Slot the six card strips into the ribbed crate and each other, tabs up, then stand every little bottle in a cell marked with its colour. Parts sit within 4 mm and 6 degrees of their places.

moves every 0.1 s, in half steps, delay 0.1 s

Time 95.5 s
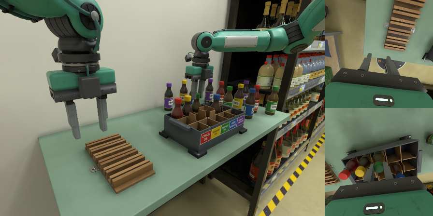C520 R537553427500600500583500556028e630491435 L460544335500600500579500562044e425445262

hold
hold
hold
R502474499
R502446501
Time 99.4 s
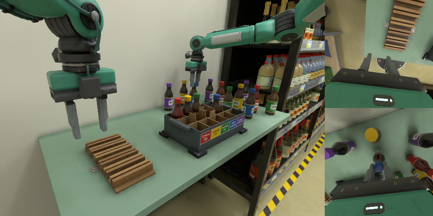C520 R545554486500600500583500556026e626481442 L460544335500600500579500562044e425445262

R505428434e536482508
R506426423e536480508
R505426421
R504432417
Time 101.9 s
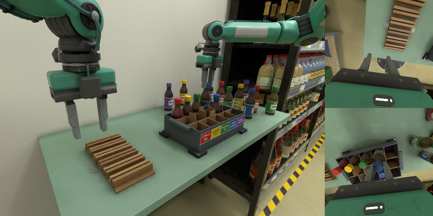C520 R549546436500600500583500556026e641485438 L460544335500600500579500562044e425445262

R504528499500500500518
R502508499
hold
hold
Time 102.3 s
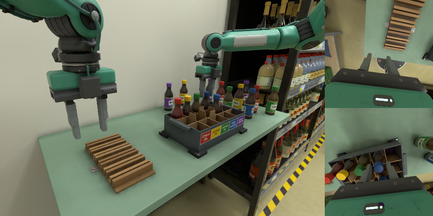C520 R549554435500600500583500556044e641488436 L460544335500600500579500562044e425445262

hold
hold
R502468499
R501438502e501474516
R499422517e497464524
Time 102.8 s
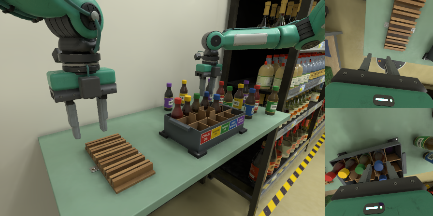C520 R549550435500600500583500556044e641488436 L460544335500600500579500562044e424445262

R496434535
R489478562
R486522584
R482530599
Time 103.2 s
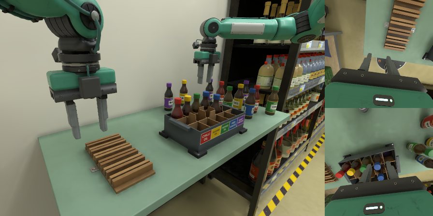C520 R547541445500600500583500556044e640482440 L460544335500600500579500562044e424445262

R479514611
R478502613
R480500613
R480500613
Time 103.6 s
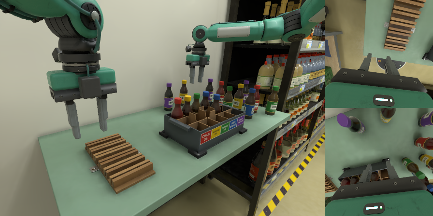C520 R542545467500600499583500556044e632481442 L460544335500600500579500562044e425445262

R480500615
R479500615e417472510
R477502611
R482504598
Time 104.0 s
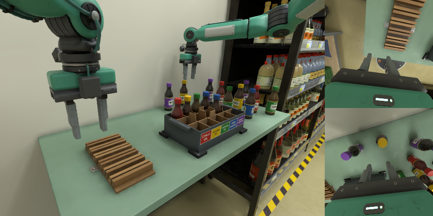C520 R537545491500600499583501556044e618477444 L460544335500600500579500562044e425445262

R487504575
R494502542
R500500515
hold
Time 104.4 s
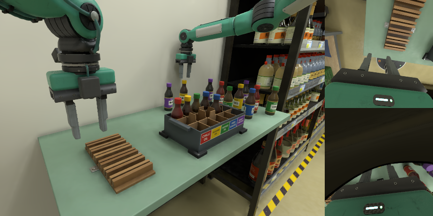C520 R534546504500600499583501556044e602472444 L460544335500600500579500562044e425445262

R504496499502500499500
R501502498
R500518494
R501536489
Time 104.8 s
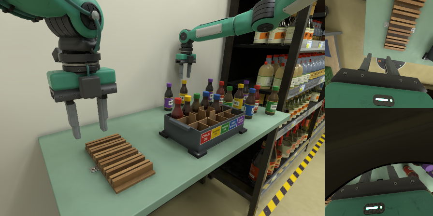C520 R534547505500600500583500556044e602472444 L460544335500600500579500562044e425445262

R502540491
R505532494
R503516497
hold
